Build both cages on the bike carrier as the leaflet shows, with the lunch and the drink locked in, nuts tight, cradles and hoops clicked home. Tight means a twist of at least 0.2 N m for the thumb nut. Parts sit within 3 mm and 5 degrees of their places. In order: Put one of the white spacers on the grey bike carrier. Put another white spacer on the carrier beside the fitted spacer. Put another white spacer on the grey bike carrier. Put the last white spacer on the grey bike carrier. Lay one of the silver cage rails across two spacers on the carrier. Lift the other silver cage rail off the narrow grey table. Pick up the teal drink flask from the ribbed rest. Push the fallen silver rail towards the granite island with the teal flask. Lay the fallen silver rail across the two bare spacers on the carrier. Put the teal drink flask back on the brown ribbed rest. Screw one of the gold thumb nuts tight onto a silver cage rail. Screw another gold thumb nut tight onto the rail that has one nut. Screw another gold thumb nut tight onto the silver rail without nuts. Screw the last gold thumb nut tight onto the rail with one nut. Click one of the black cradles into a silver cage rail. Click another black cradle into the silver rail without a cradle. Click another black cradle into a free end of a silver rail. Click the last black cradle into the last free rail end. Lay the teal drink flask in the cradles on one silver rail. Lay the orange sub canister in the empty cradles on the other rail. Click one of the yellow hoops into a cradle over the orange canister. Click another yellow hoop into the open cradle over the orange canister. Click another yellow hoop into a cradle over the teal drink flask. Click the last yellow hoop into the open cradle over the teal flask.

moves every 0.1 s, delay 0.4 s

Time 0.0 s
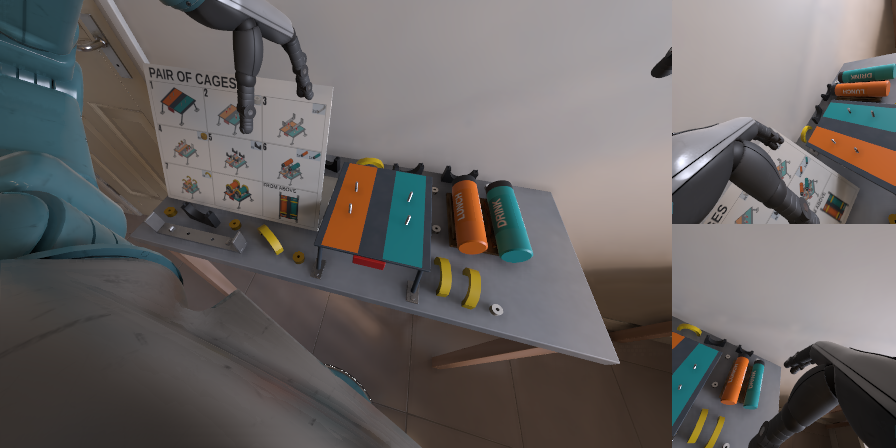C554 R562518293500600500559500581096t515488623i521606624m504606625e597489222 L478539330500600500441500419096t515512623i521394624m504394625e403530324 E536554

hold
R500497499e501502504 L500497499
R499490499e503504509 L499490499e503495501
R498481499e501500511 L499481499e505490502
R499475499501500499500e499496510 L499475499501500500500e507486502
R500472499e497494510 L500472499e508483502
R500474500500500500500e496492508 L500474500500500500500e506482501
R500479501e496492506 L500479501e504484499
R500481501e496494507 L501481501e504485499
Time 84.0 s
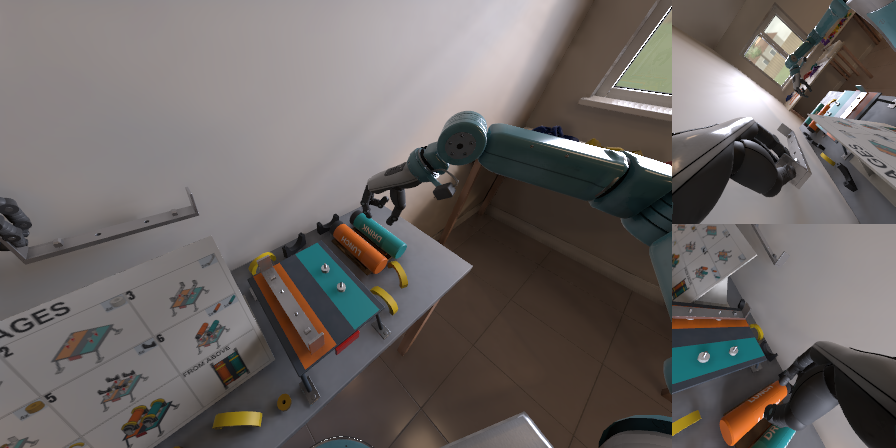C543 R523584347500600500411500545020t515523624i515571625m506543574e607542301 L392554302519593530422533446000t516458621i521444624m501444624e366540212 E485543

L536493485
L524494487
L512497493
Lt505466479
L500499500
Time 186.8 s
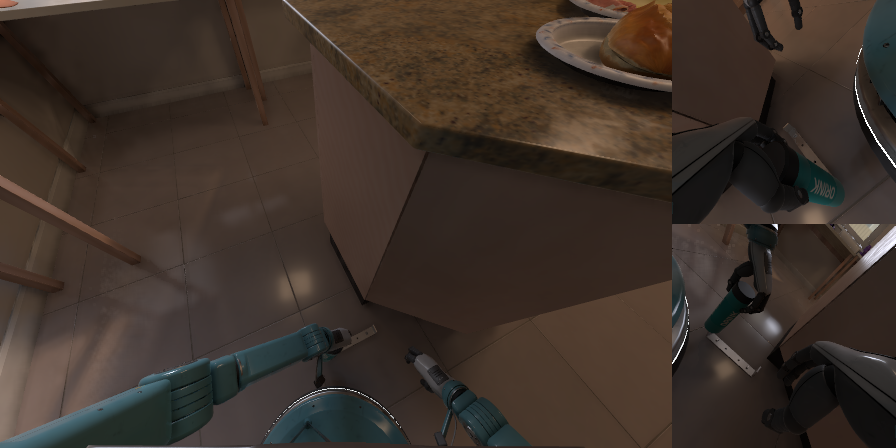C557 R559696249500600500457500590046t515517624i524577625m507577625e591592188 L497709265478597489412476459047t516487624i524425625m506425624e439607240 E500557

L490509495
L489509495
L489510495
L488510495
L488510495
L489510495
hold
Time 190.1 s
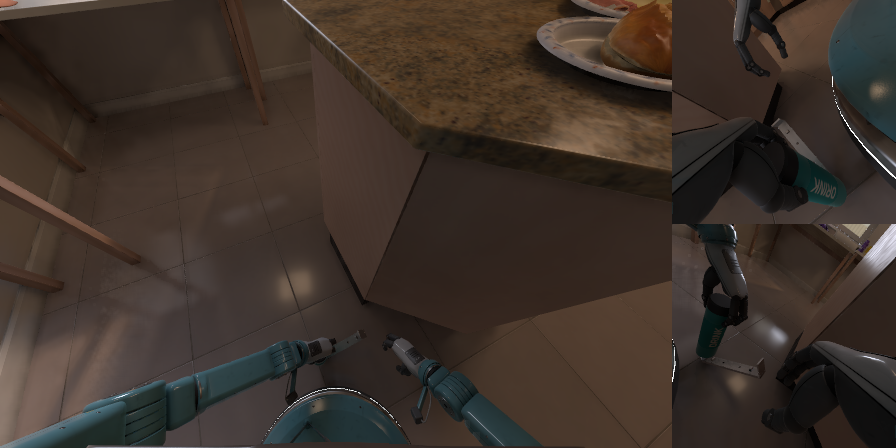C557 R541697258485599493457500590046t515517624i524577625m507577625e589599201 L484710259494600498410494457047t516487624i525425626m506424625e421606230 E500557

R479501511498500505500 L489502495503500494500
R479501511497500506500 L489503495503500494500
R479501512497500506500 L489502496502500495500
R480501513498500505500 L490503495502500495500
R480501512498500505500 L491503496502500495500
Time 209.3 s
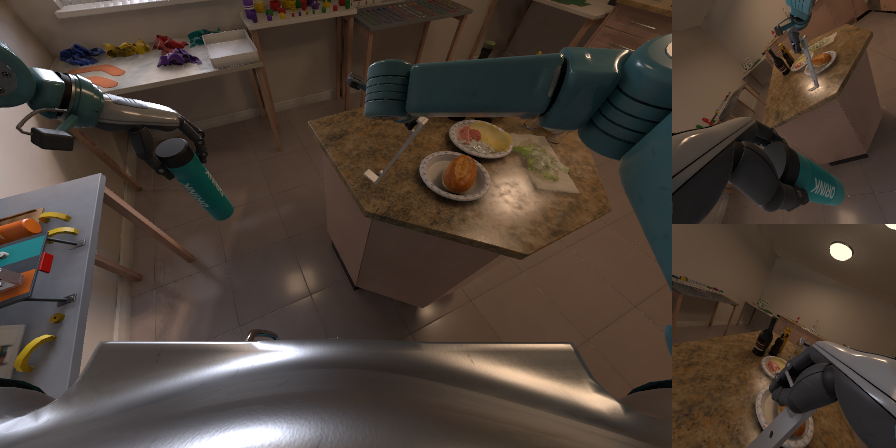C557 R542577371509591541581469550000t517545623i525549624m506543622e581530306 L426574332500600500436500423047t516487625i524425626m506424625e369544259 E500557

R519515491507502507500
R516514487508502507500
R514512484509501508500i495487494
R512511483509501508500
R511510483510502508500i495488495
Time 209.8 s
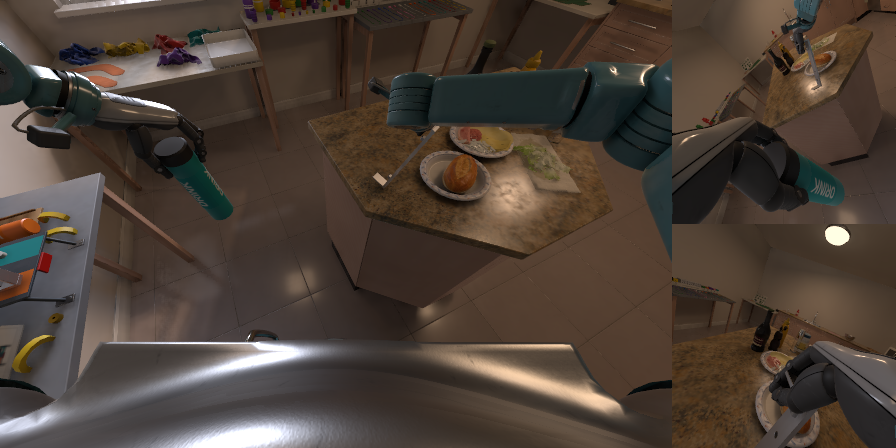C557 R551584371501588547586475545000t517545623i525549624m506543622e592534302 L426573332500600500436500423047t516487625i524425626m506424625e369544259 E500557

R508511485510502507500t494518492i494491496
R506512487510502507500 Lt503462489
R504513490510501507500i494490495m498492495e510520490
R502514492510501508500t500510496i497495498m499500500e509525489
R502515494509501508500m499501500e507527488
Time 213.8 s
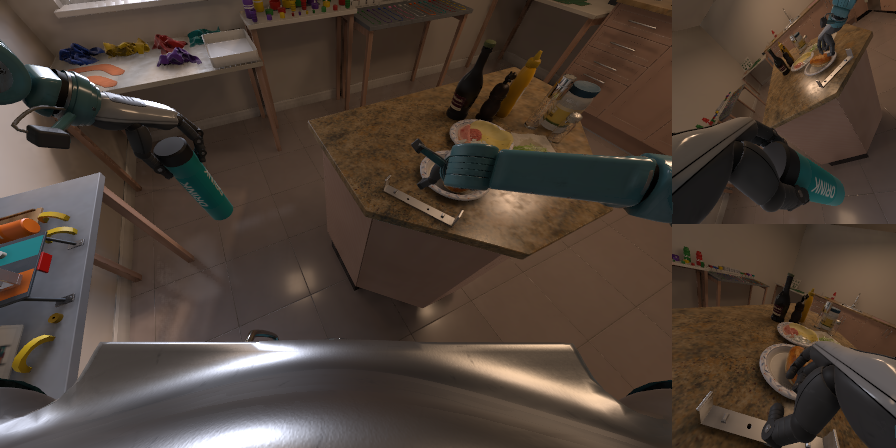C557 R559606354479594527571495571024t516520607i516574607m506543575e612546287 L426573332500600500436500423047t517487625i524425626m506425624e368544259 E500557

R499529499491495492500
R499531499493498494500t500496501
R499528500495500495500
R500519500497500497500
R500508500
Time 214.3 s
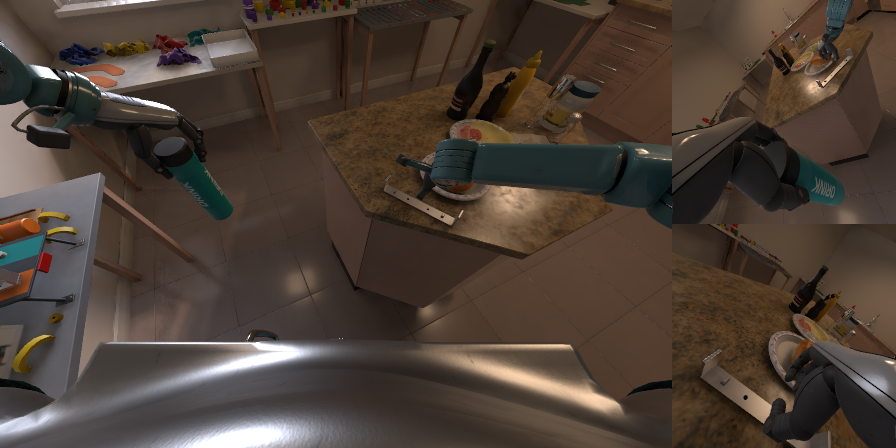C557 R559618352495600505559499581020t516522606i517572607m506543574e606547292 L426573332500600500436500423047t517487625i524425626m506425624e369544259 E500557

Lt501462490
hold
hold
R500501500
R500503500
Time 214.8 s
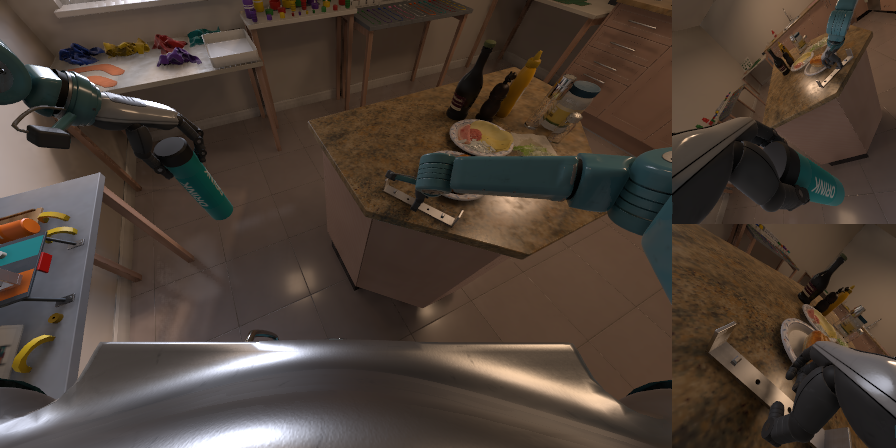C557 R559626352500600500559500581023t517520606i516573607m506543575e601551295 L426573332500600500436500423047t517487625i524425626m506425624e369544259 E500557

R500505500
R500506500
R500506500501500499500
R501506500
R501505500
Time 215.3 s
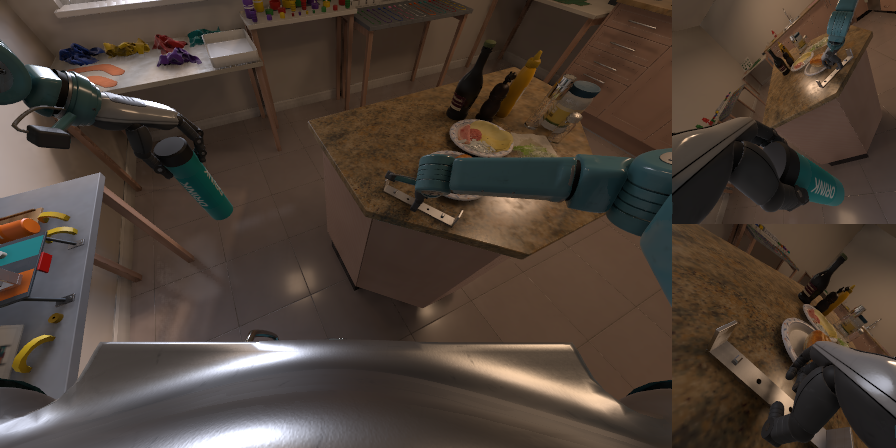C557 R559627352500600500558500581023t517520606i516573607m506543575e601552295 L426573332500600500436500423047t516487624i524425626m506424624e368544259 E500557

R500505500
R500505500
R500505500
R500504500e499499501
R500503499e499498501
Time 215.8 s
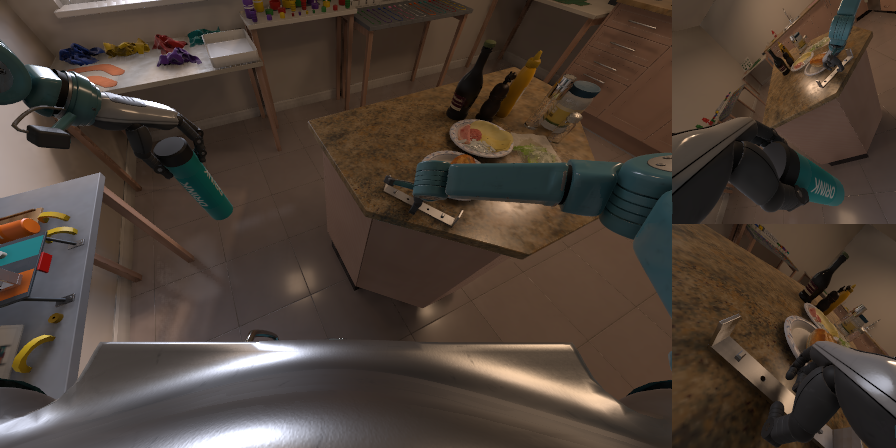C557 R559630352501600501559499581023t517520606i516573607m506543575e600553295 L426573332500600500436500423047t516487624i524425626m506424624e368544259 E500557

R500502500
R500502500
R500502500
R500502500
R500502500
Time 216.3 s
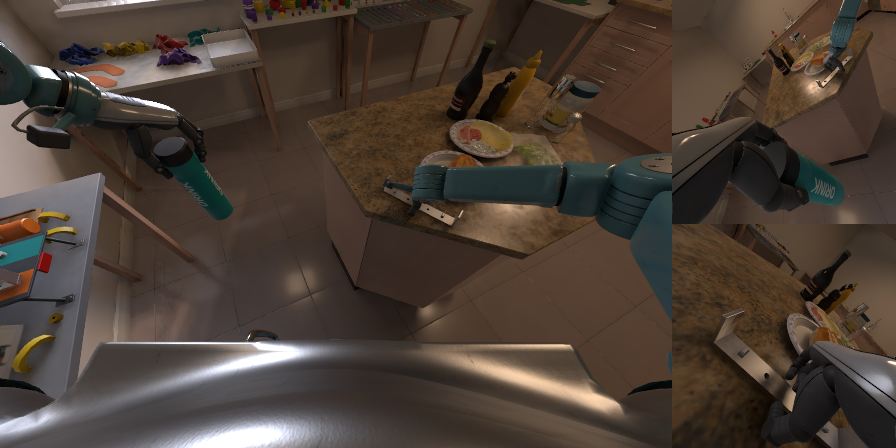C557 R559633352501600501558499581023t517520606i516573607m506543575e600554295 L426573332500600500436500423047t516487624i524425626m506424624e369544259 E500557

R500503499
R500504499
R500500500
Ri500500501
hold
hold
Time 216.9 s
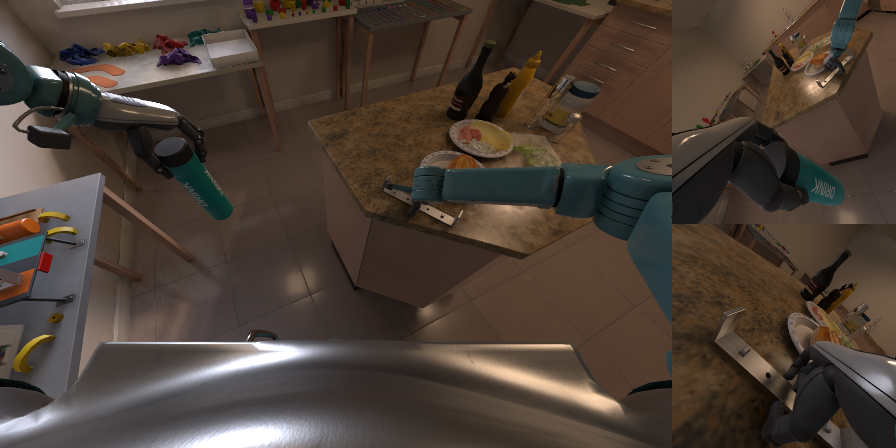C557 R559633352501600501559499581023t517520606i517573607m506543575e599554295 L426573332500600500436500423047t516487624i524425626m506424624e369544259 E500557

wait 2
R500500499t500501500
R500500499499500501500t500503499i500497499m500500499
Rt500507499i501494498m500500497
Rt501510498i502490497
Rt501510498i502491497m500500497
Rt501509498i501492498m500500497
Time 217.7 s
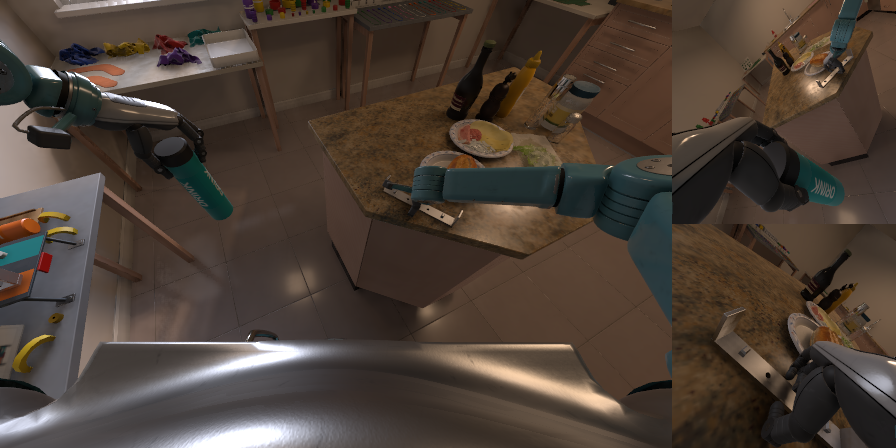C557 R559633352500600500558500581022t517521606i517573607m506543575e600554295 L426573332500600500436500423047t516487624i524425626m506424624e369544259 E500557

Rm500500497
Ri501491497m500500497
R500501499t501509497i502490497m500500497
Rt501510496m500500497
Rm500500497
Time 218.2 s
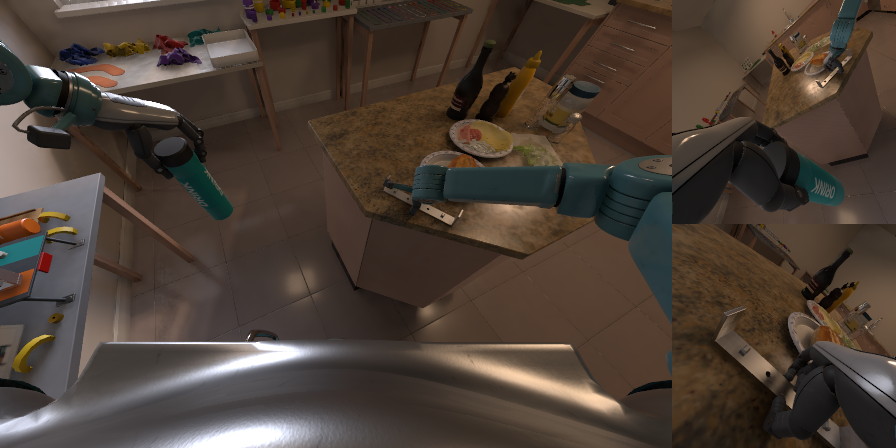C557 R559633352500600500559500581014t517527606i517568607m506543570e600554295 L426573332500600500436500423047t516487624i524425626m506424624e369544259 E500557

hold
R500501500i501490496m500500497
R500498500
R501494500
R501488500m500501499
R500484500
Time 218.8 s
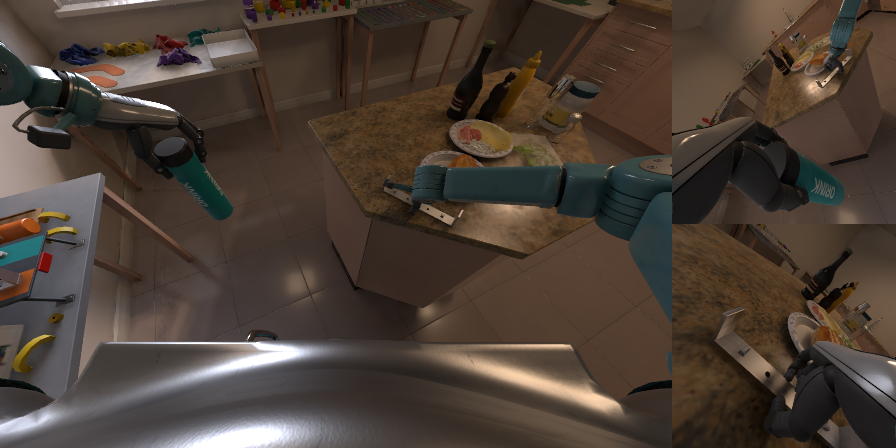C557 R559633352500600500559500581014t518527606i518568607m506543565e600554295 L426573332500600500436500423047t516487624i524425626m506424624e369544259 E500557

R500482500
R500483500
R500489500 Lt501462490
hold
hold
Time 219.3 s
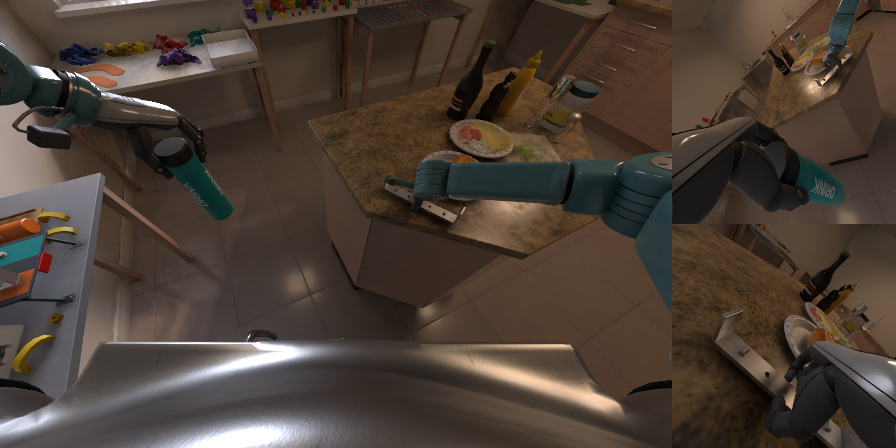C557 R559628352500600500558500581014t518527606i518567607m506544563e601551294 L426573332500600500436500423047t516487624i524425626m506424624e368544259 E500557

R500488500500495500500 L505496497
R500476500500490500500 L510493494
R501471499500486500500e514480493 L512491492
R500473498500483500500 L512491492
R500477498500482500500 L512491492
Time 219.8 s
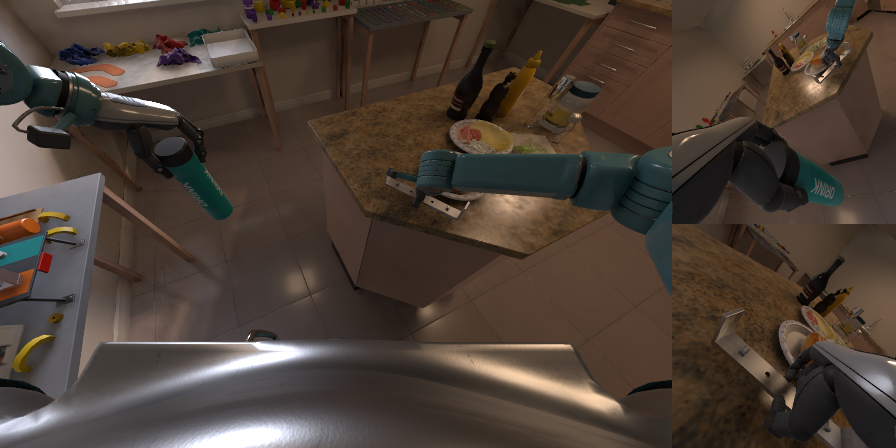C557 R559624352500600500558500582014t518527606i518567607m506544563e603549294 L426573332500600500436500423047t515487624i524425626m506424624e369544259 E500557

R500482497500483500500 L512491492
R501486496500483500500 L512491492
R501488496500483500500 L512492492
R501489496500482500500 L512492493
R501490496500482500500 L510493494
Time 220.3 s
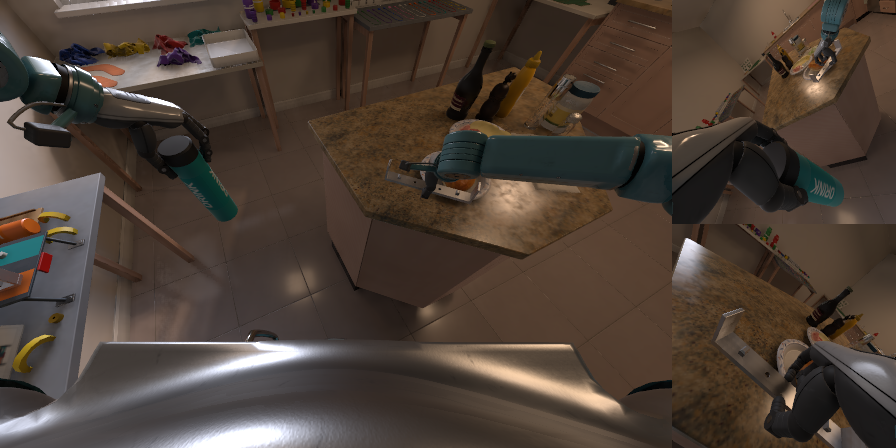C557 R559611351500600500532500595014t518527606i518567607m506544563e611541289 L432569328500600500436500423047t515487624i524425626m506424624e369543261 E500557

R501491496500483501500e510490489 L506495496
R501491496500483501500e509492489
R500491496500482500500e509493489
R501492496500482500500
R501493496500483500500
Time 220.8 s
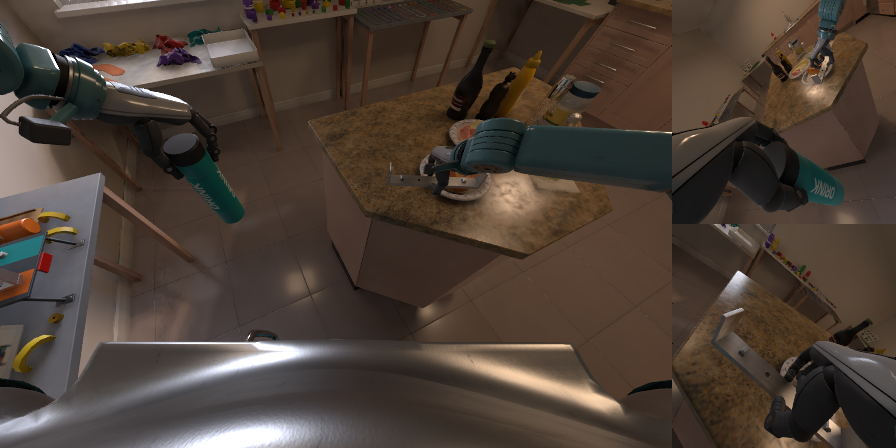C557 R559605349500600500500500600014t518527606i518567607m506544563e617537282 L438566324500600500436500423047t515487624i524425626m506424624e370543263 E500557

R501493496500483500500
R501494495499482500500
R501494495499482500500 L500499499
R501494496500483500500
R501494496500483500500
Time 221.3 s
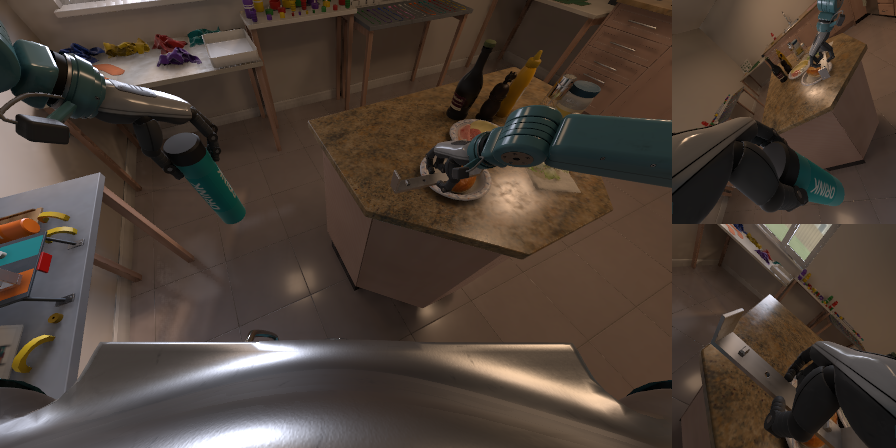C557 R559600347500600500468500595014t518527606i518567607m506544563e621534277 L438565324500600500436500423047t515487624i524425626m506424624e370543263 E500557

R501494496500482500500
R501494496500482500500
R501494496500482500500
R501494495500482500500e500499500
R500494495500482500500e500498500
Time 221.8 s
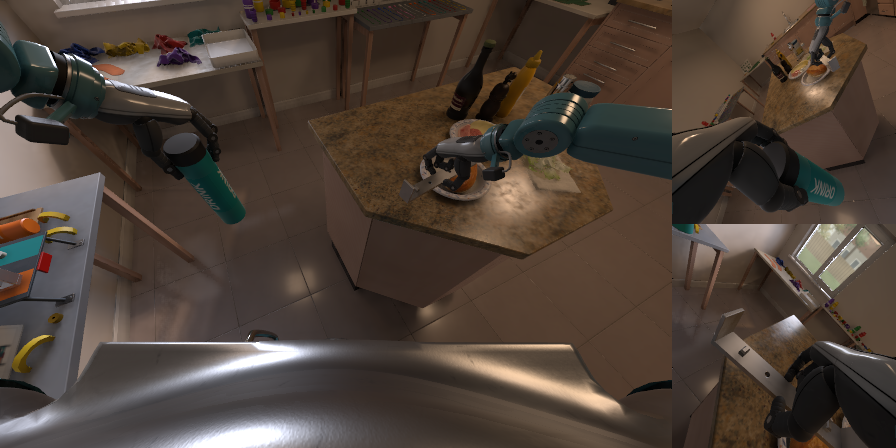C557 R560598345500600500440500580014t518527606i518567607m506544563e623533274 L438566324500600500436500423047t515487624i524425626m506424624e370543263 E500557

R500494496500483500500e498500503
R500494496500482500500e498500503
R501494495500482500500e498500503
R501494495500482500500 Lt503462490
R501494496500483500500
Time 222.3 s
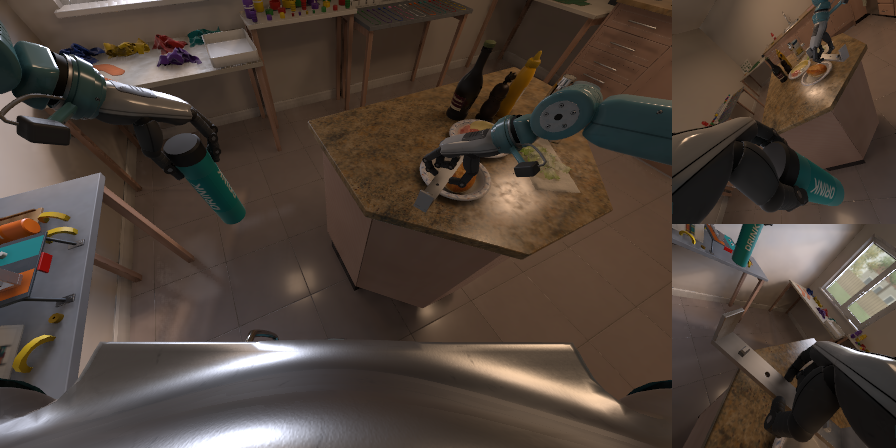C557 R560595343500600500417500556014t518527606i518567607m506544563e623533275 L438566324500600500436500423047t515487624i524425626m506424624e370543263 E500557

R501495497500484500500
R500496497500487500500
R500497498500492500500
hold
hold
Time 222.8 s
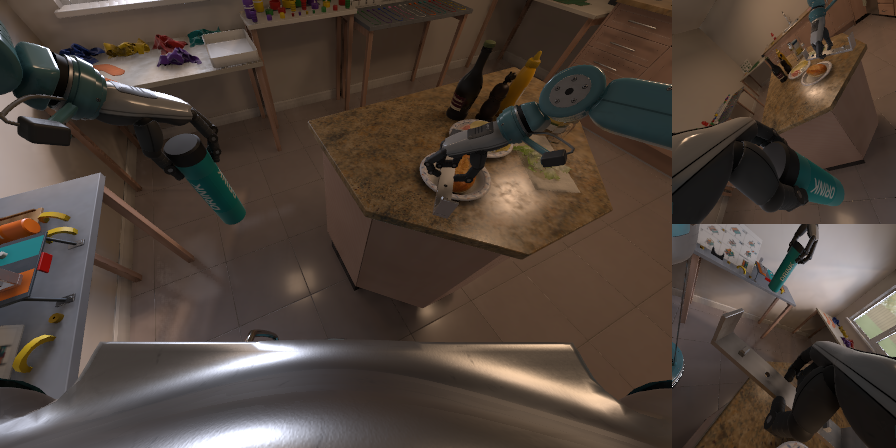C557 R561592340500600500404500526014t518527606i518567607m506544563e621534277 L438566324500600500436500423047t515487624i524425626m506424624e370543263 E500557

hold
B502501501
B506504503
B512508505
B519512508
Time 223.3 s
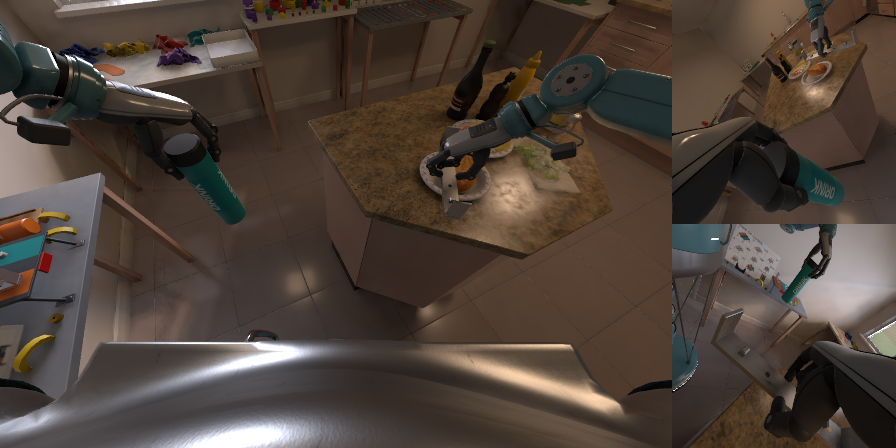C557 R561591340500600500401500517014t518527606i518567607m506544563e620534278 L438566324500600500436500423047t515487624i524425626m506424624e370543263 E500557

B526516512
B532520515
B537523517
B542526519
B546530521
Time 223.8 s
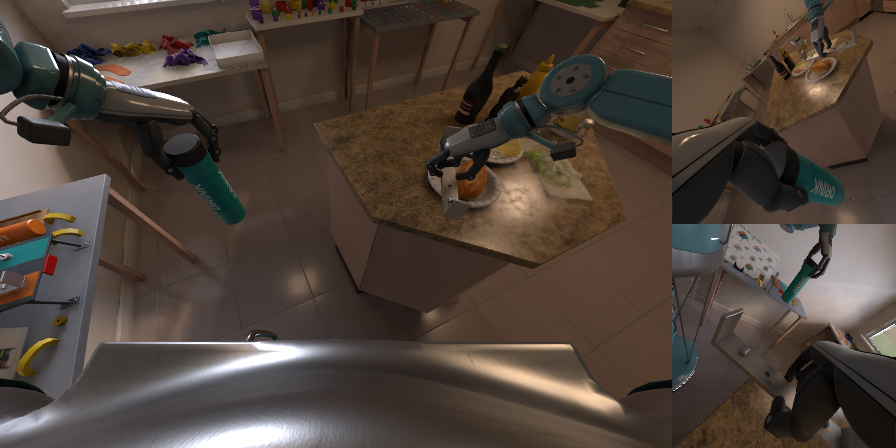C557 R561591340500600500401500517014t518527606i518567607m506544563e620534279 L438566324500600500436500423047t516487624i524425626m506424624e370543264 E500557

B550532523
Rt499510496m500501500 B553534524
B555536525
B557537526
B558538527
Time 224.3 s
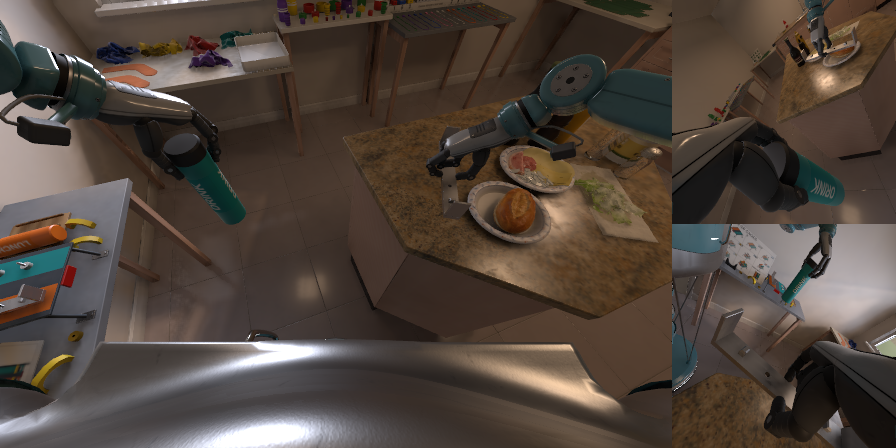C557 R561591340500600500401500517014t518527606i518567607m506544563e620534278 L438566324500600500436500423047t516487624i524425626m506424624e370543263 E500557

B558538527
B558537527
B557536526
B555536525
B552534524
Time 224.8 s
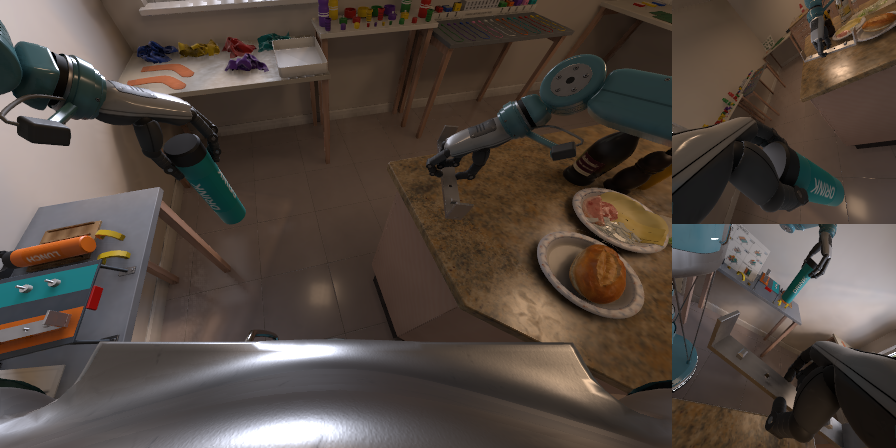C557 R561591340500600500401500517015t516527606i518568607m506545563e620534278 L438566324500600500436500423047t516487624i524425626m506424624e370543263 E500557

B549532523
B545529521
B541526519
B536522516
B530519514
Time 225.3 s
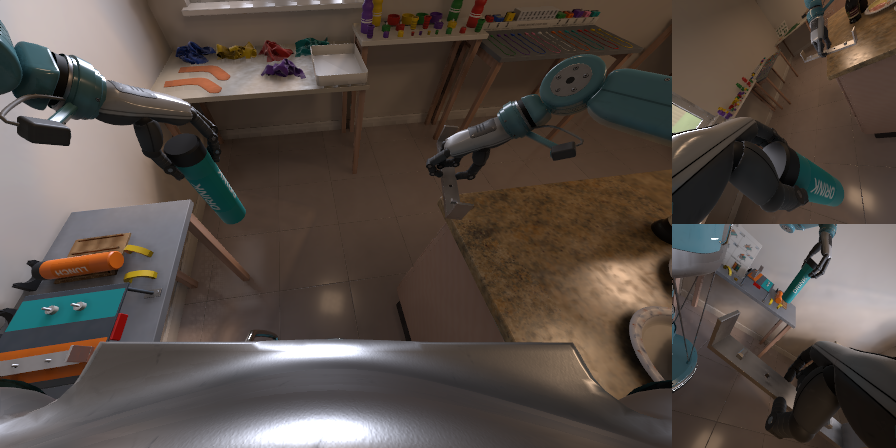C557 R561591340500600500401500517015t516527606i518568607m506545563e621534278 L438566324500600500436500423047t516487624i524425626m506424624e371543263 E500557

R501499498 Lt504462490 B524515511
B518511508
B512507505
B505503503
B501500503
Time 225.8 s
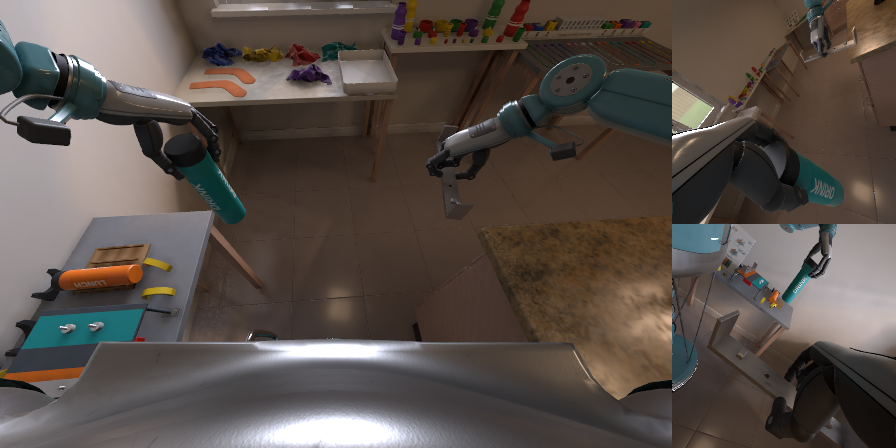C557 R561591340500600500401500517015t516527606i518568607m506545563e621534278 L438566324500600500436500423047t516487624i524425626m506424624e371543263 E500557

B501499507
B503498514
B505497521
B507497528
Rt502510496 B508496534
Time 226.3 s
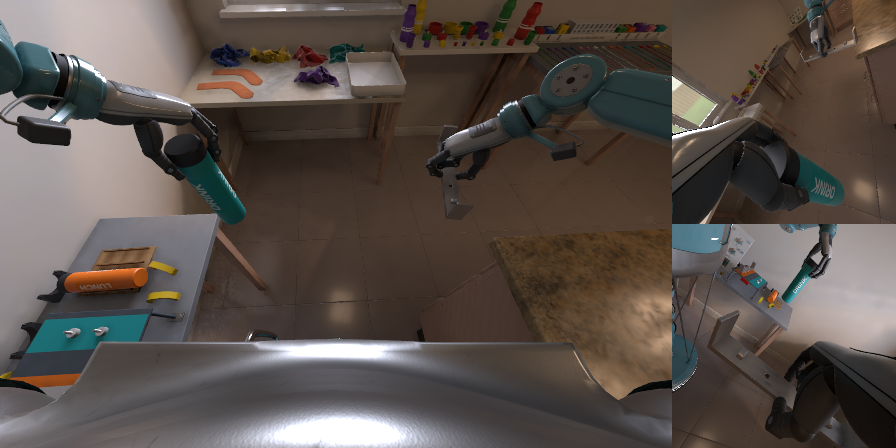C557 R561591340500600500401500517015t516527606i518568607m506545563e620534279 L438566324500600500436500423047t517487625i524425626m506425624e370543264 E500557

B509495539
B510494544
B512493550
B513493555
B514492560
